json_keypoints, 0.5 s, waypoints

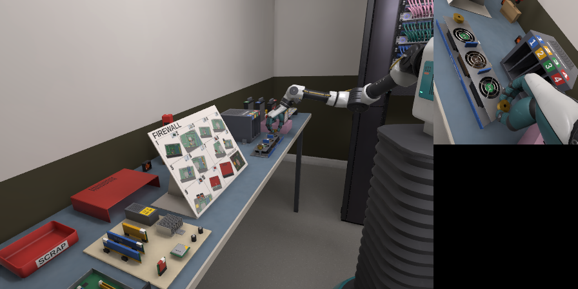R 490 -534 53, 0 -1 -100, 96 28 0, 18, tips 17 30 124, 24 63 125, 7 64 125, -10 42 56, -22 42 51. Base. Camera 563 857 479, 18 -92 -34, -98 -16 -6
{"arm": {"points": [490.2, -533.4, 172.6, 471.7, -539.8, 52.7, 508.5, -529.1, 52.6], "thumb": [17.3, 30.0, 123.9], "index": [23.7, 62.9, 124.7], "middle": [6.6, 63.6, 125.5], "ring": [-9.8, 42.5, 55.9], "little": [-21.9, 41.8, 51.0]}, "base": [0.0, 0.0, 0.000]}

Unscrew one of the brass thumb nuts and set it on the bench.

{"arm": {"points": [491.2, -536.6, 172.2, 463.5, -537.2, 52.3, 518.2, -536.0, 52.1], "thumb": [16.1, 22.2, 124.2], "index": [23.9, 71.1, 124.8], "middle": [6.5, 71.9, 125.6], "ring": [-9.9, 40.9, 60.3], "little": [-21.2, 39.8, 55.3]}}
